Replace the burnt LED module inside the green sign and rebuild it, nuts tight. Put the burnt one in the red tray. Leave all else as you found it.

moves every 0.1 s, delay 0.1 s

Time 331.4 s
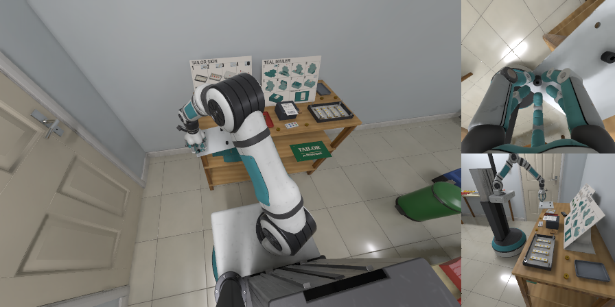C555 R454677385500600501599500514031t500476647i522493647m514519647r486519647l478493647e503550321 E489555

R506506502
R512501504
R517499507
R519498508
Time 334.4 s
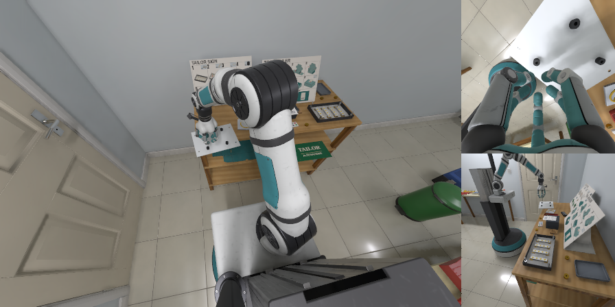C555 R471659389500600501599500514031t500476647i522493647m514519647r486519647l478493647e515541315 E489555

R501499499
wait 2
Rt500509500i500501502m500500502r500500502l500500502
Rt500524497i500502504m499499504r501501504l499502504
Rt500539490i502503507m500501507r501502507l496504507
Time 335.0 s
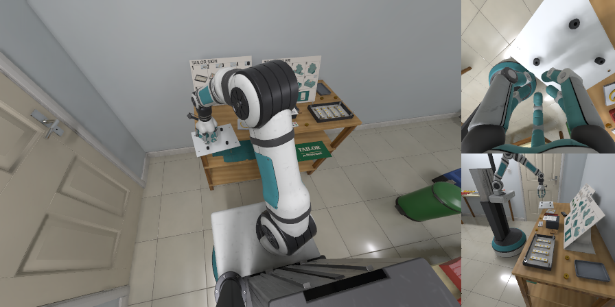C555 R471659389500600500599500514030t500478647i522493647m514519647r486519647l477493647e515541315 E489555

Rt500538484i502503506m501503507r500504507l497505506
Rt500525486i500503503m500502503r502500503
Rt500513490i495503500m497497500r504497500l504503500
Rt500505496i499501501m499498500r502499500l502501500
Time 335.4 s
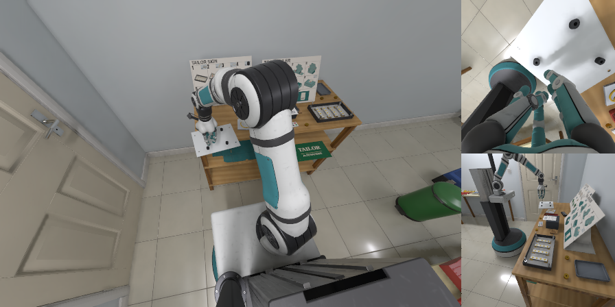C555 R471659389500600500599500514035t500523632i525496655m515522655r487523655l473498655e515541315 E489555

hold
Rt500496503i501495500l499495500
Rt500496503i501495500l499495500
Rl499495500
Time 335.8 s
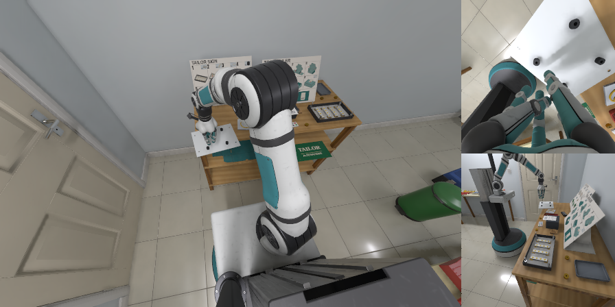C555 R471659389500600500599500514034t500524631i524494656m514521655r488523656l475496655e515541315 E489555

Rt500496503i502498501l499496500
Ri502499501l498497500
Rt500496503
Rt500496503i502499500l496499500
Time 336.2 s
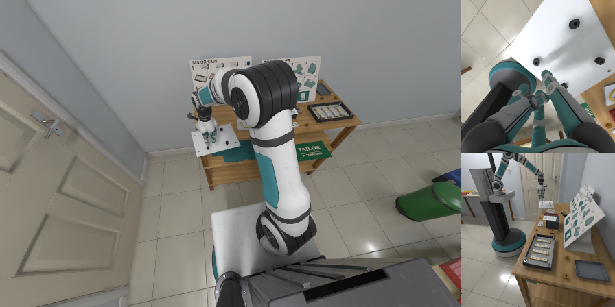C555 R471659389500600500599500514031t500520634i523493656m514521655r488523656l474492655e515541315 E489555

Rt500496503l496499501
Rt500496502i502499501l495498501
Rt500496502i503499501l495498501
Rt500496502i502499501
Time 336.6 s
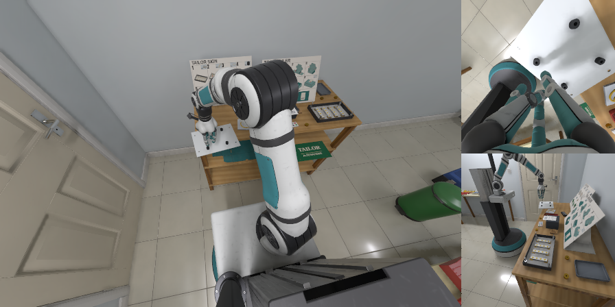C555 R471659389500600500599500514028t500515638i521493655m514521655r488523656l469490656e515541315 E489555

Rt500496502i502499500l496499500
Rt500496502i502499500l496499500
Rt500496502i503500501l496499500
Rt500496502i503500501l495498500 B497505500
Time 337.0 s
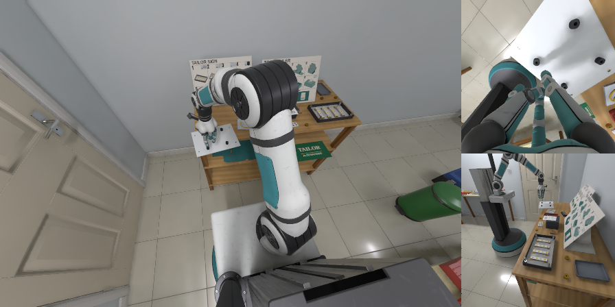C555 R471659389500600500599500514024t500510640i520493655m514521655r488523656l464488656e515541315 E489555

Rt500496502l495498500 B493512500
Rt500496502i502499500l494498500 B488521500
Rt500496502l494498500 B483529500
Rt500496502l494498500 B479536499
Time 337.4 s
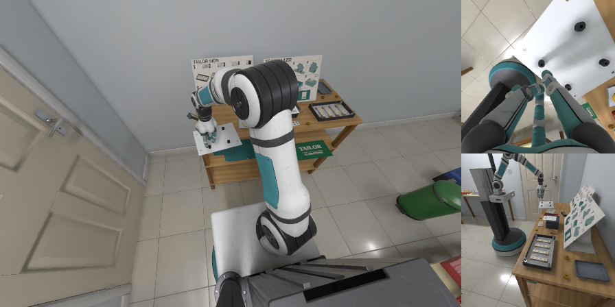C555 R470659389499600500599501514021t500504643i521493655m514521655r488523656l458486656e513541313 E488555

Rt500496502i502499501l494498500 B476541499
Rt500496502l494498500 B474544499
Rt500496502i502499501l494498500 B473545500
Rt500496502i502499500l494498500 B474545500
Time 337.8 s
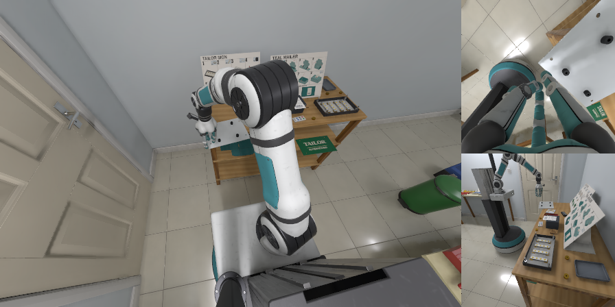C555 R471659389500600500599500514018t500499645i522493655m514521655r488523656l451484656e513541313 E489555

Rt500496502i502499500l495498500 B476542499
R502499500t500496502l495499500 B478538499
Rt500496502i503499501 B481533500
Rt500496501i503499501l497499499 B485526500
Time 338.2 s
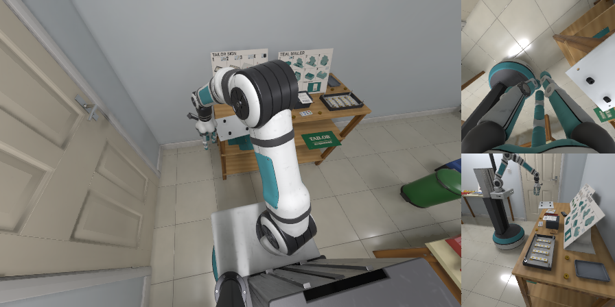C555 R471659389500600500599500514021t500495647i519494655m514521655r488523656l446482656e515541315 E489555

Rt500496501 B490517500
Rt500496501i502499501l497499499 B495508500
Rt500496501i502499501l495498499
Rt500496501i502500501l495498499
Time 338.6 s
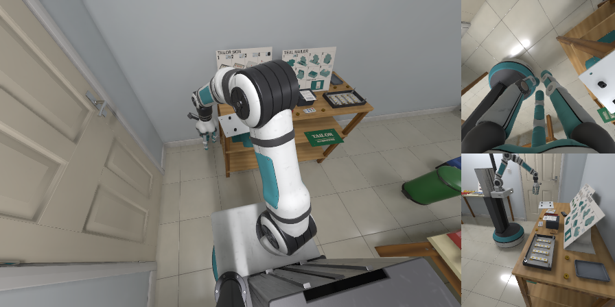C555 R472659390500600501599500514025t500490649i521493655m514521655r488523656l443481655e516541315 E489555

Rt500496501l495498499
Rt500496501i502500500l494498499
Rt500496501i502499500l494498499
Rt500496501i502499501l495498499
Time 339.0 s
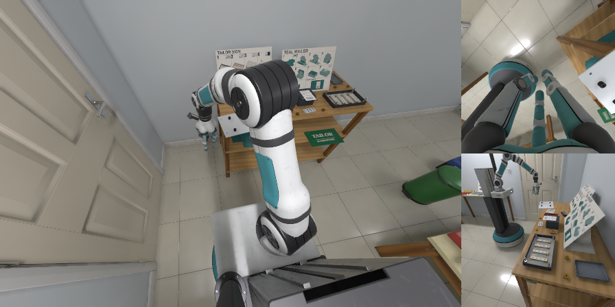C555 R471659389500600500599500514028t500485650i521493655m514521655r488523656l436479654e515541315 E489555

Rt500496501i502499501l495499499
Rt500498500l496499499
Ri502499500l496499499
Rt500501499l496499499
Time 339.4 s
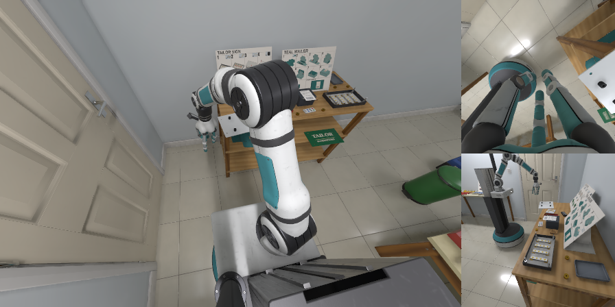C555 R471659389500600500599500514031t500481651i523493656m514521655r488523656l431477653e515541315 E489555

R501501499t500502499i503499501
R501505499i503499501l497499499e500507500
R501511499t500502499i503499501l497499499e500514500
R501517500e500519500
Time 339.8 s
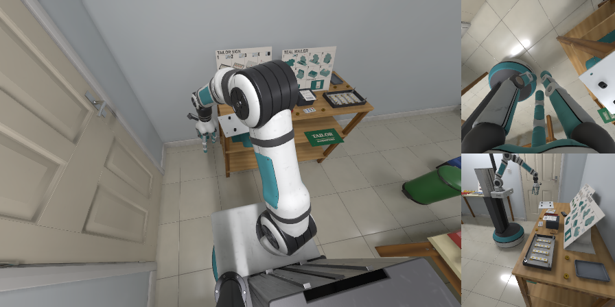C555 R471659389500600500599500514030t500482650i521493655m514521655r488523656l427476652e515541315 E489555

R501521500i502499500l497499499e499521501
R501525499t500501499l497499499e498523503
R501523499l497499499e499522502
R501522499t500501499i503500501l497499499e499521501
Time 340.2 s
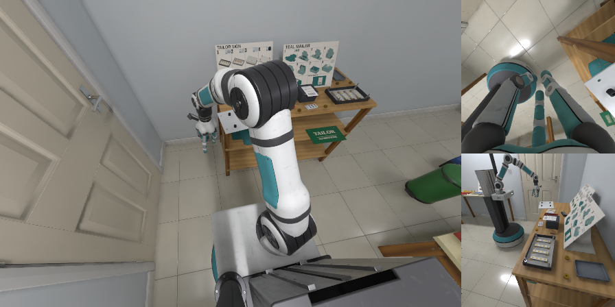C555 R471661389500600500599500514029t500484649i520493655m514521655r488523656l423475651e514543315 E489555

R501519499t500502499i503500501e500520500
R501518499l498499499e500520500
R501517499t500502499i502499501l498499499e500520500
R501519500l498499499e500521500
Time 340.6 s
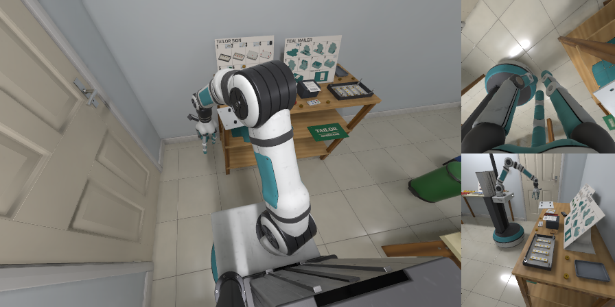C555 R471661389500600500599500514028t500486648i522493655m514521655r488523656l421474650e514543315 E489555

R501520500l497499499e500522500
R501522499t500501499i502499500l497499499e500522501
R501521499i502499500l497499499e500521501
R501519499i502499500e500521500
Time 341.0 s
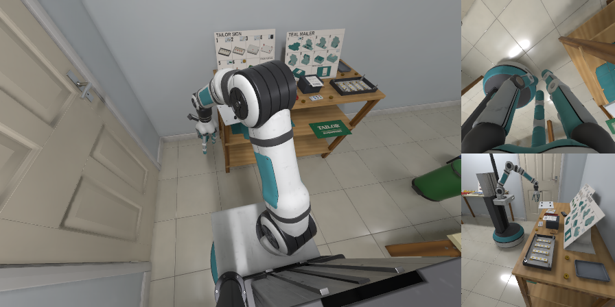C555 R471661389500600500599500514027t500487647i523492655m514521655r488523656l418473649e514543316 E489555

R501519499t500501499i502499500l498499499e500521500
R501518500i502499500l498499499e500521500
R501519500t500501499i502499500e500521500
R501519499t500501499i502500500l498500499e500521500
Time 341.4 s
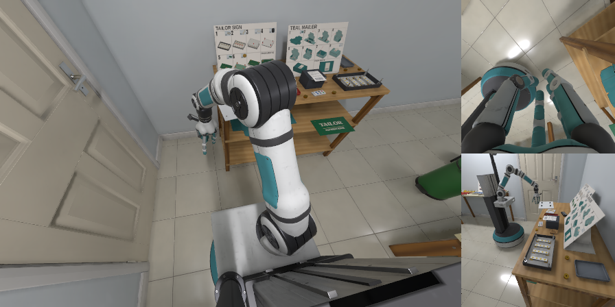C555 R471661389500600500599500514026t500488646i525492655m514521655r488523656l416472648e514542315 E489555

R501517499t500501499i502500500l498500499e500520499
R501511499t500501499i502500500e501517498
R501505500t500502499i502499500e501510499
Rt500502499i502499500
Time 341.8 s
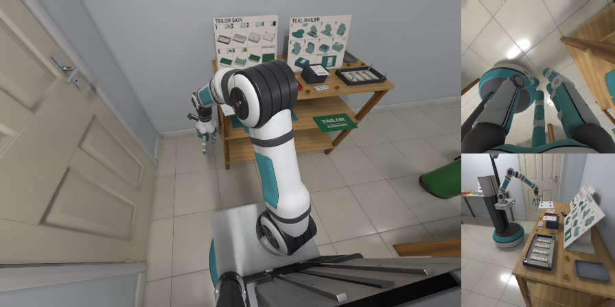C555 R471659389500600500599500514025t500490645i527491655m514521655r488523656l414472647e515541315 E489555

Ri503499500
Rt500501499i503499500
Ri504499500
Ri505499501
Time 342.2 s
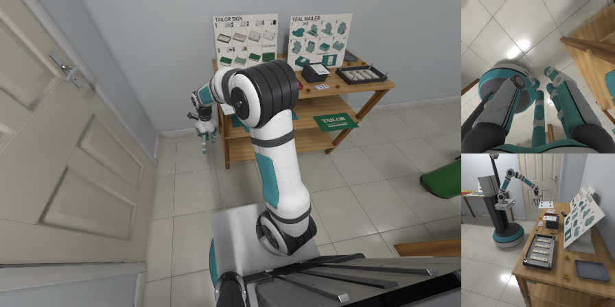C555 R471659389500600500599500514024t500492643i530490655m514521655r488523656l414472647e515541315 E489555

R501495499t500501499i505498501
R501488499501501501500i505498501
R501474499502502502500
R501460499502503503500t500501499i503499500
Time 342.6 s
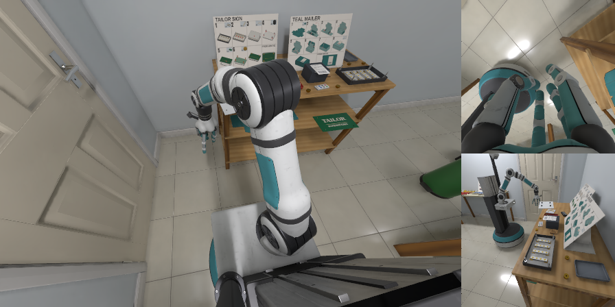C555 R471655389499600501599501513023t500493643i536488656m514521655r488523656l414472647e517539312 E489555

R501452499503504504500t500499500i503499500
R502453499503504504500t500498500i503499500
R507460501504506507500i504499500
R515469504507510511500i504499500
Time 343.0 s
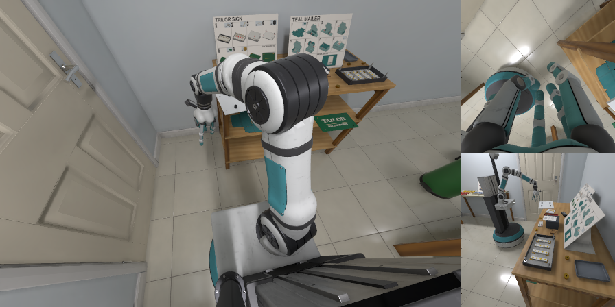C555 R471638389494600506600505508023t500492642i539487656m514521655r488523656l414472647e521534305 E489555

R525481508509515516500t500500499i504499500
R534492510511519521500t500501499i504499500
R537499511512520523500i504499500
R534500511511519521500t500501499i504499500
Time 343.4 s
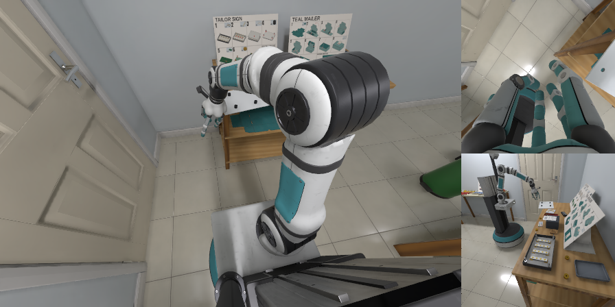C555 R482629393471592525593533486024t500492641i544486656m514521655r488523656l414472647e534528290 E489555

R531500510509517519500t500501499i504498500
R529500509508515516500t500501499i504498500
R526500508507513514500t500501499i504499500
R524500507507512513500t500501499i504499500
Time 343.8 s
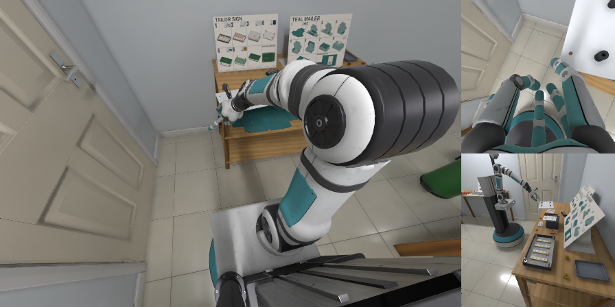C555 R494629399456578545576559472023t500493640i548484656m514521655r488523656l414472647e537527284 E489555

R524501507507512512500t500501499i504499500
R524501508507512512500t500501499
R523500508508512512500t500501499i503499499
R524500508508513512500t500501499
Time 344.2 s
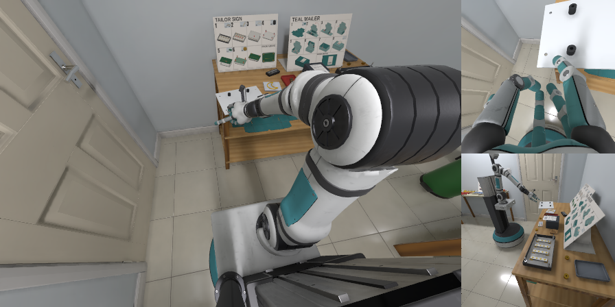C555 R504629402453564561557575467022t500494639i552483656m514521655r488523656l414472647e539527284 E489555

R525500509509513512500t500501499i503499499
R526500509510513513500i505498500
R529500510511514514500i506498500
R533501512513515515500i505498499
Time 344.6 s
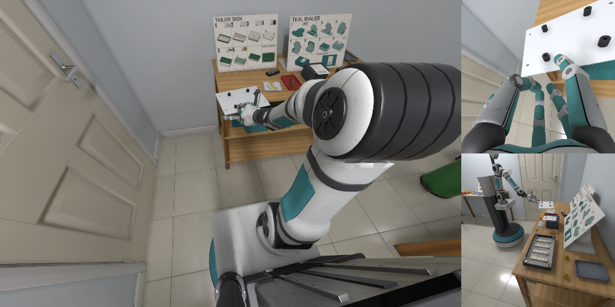C555 R515629407455546577535588468021t500496638i556482656m514521655r488523656l414472647e540528288 E489555

R532505512514515515500t500500501
R524512509513514514500i503499499
R515517505511510511500t500499502i505499499
R507517501508506508500t500500501i506498499
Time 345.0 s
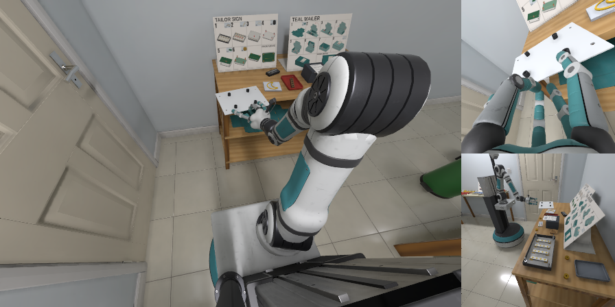C555 R527632411466522591511598481021t500495639i561480655m514521655r488523656l414472647e543532304 E489555

R502512499505504504500t500499500i506498499
R499505499t500499500i505498499
Ri505499499
Rt500499500i504499499
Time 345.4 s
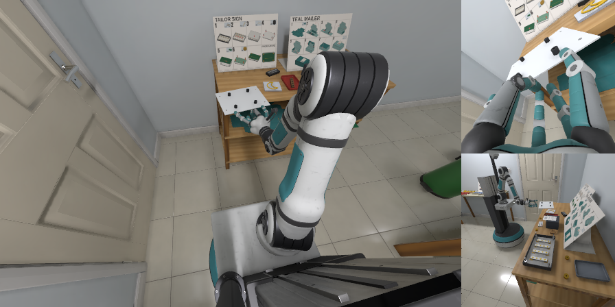C555 R528636412469514594505599487021t500495640i567478653m514521655r488523656l414472647e543535310 E489555

Rt500498503i504499499
Rt500499502i504499499
Rt500499502i504499499
Rt500498502i503499499
Ri503499499
Rt500498502i503499499
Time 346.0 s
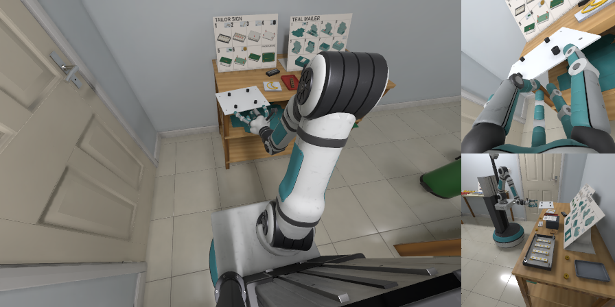C555 R528636412469514594505599487024t500491644i574476651m514521655r488523656l414472647e543535310 E489555

Rt500498502i503499499
Rt500497503i511496495l501500500
Rt500498502
hold
hold
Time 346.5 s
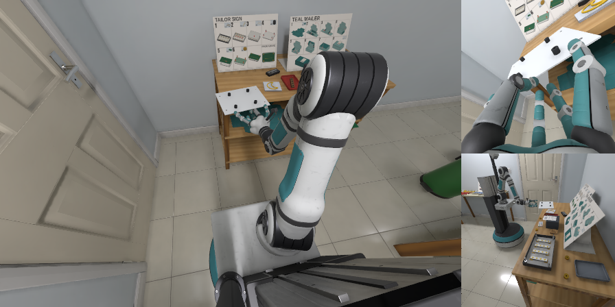C555 R528636412469514594505599487026t500488647i584473647m514521655r488523656l415472647e543535310 E489555

Rt500518495i470512509l531513510
Rt500536485i440524509l559526509
Ri442523505l556524505
Rt500519488i465514500l535515499
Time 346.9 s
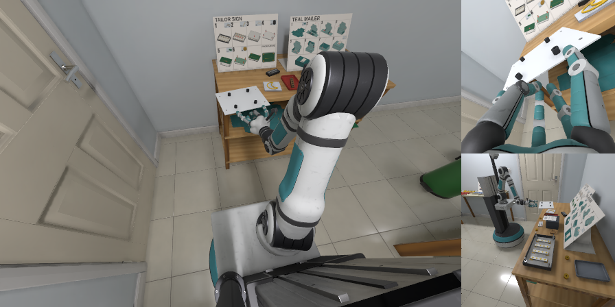C555 R528636412469514594505599487027t500513639i549487657m514521655r488523656l450489657e543535310 E489555

Rt500508494
hold
hold
Ri499500500
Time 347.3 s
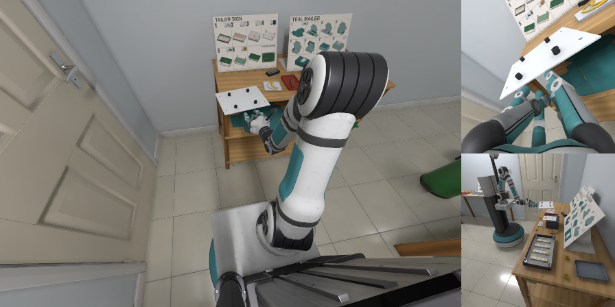C555 R528636412469514594505599487035t500525630i526496656m514521655r488523656l473498655e543535310 E489555

hold
Rt500488508i508493501l493491500
hold
Rt500487508i508494500l488491501
Rt500485507i510496500l483493501
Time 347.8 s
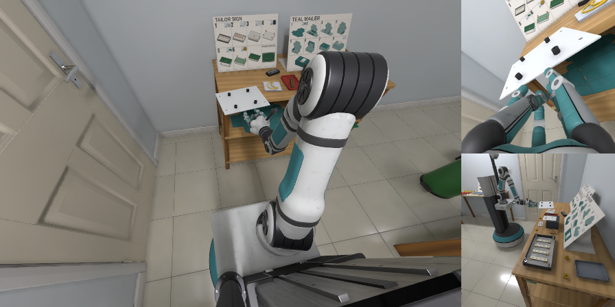C555 R528636412469514594505599487029t500517636i530491656m514521655r488523656l470492655e543535310 E489555

Rt500484507i512496500l482494501
Rt500483506i515495500l482494500
Rt500483505i516495500l483494499
Rt500489502i516494499l485495498
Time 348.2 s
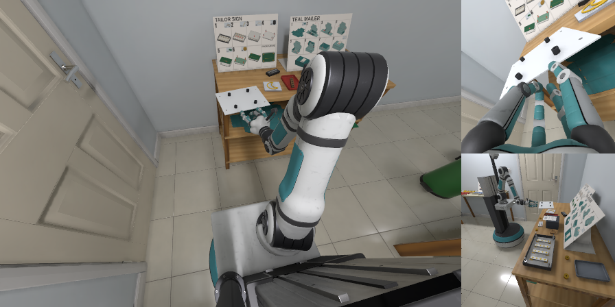C555 R528636412469514594505599487019t500499645i543486656m514521655r488523656l450484656e543535310 E489555

Rt500497499i515495498l486495497
Rt500502497i514495497l486495496
Ri515495497l486495496
Ri516495496l485495495
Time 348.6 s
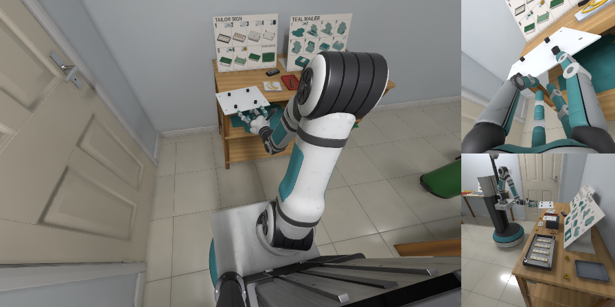C555 R528636412469514594505599487025t500490645i561480655m514521655r488523656l433478653e543535310 E489555

Ri515495495l486496495
Ri513496495l490497496
Rt500499501i511497495
Rt500497503i507498497
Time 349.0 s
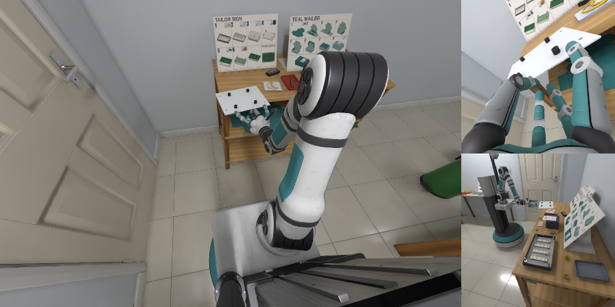C555 R528636412469514594505599487024t500491644i581474649m514521655r488523656l416473648e543535310 E489555

hold
hold
R498499507500500501500t500499500
R495499515
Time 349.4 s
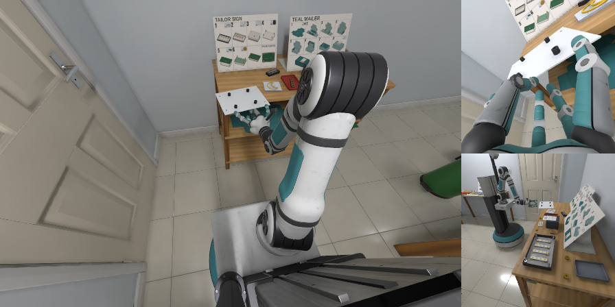C555 R528636412469514594505599487026t500488647i585473647m514521655r488523656l415472647e543535311 E489555

R492499524
R491499529
R491499531
R490498529499499500500
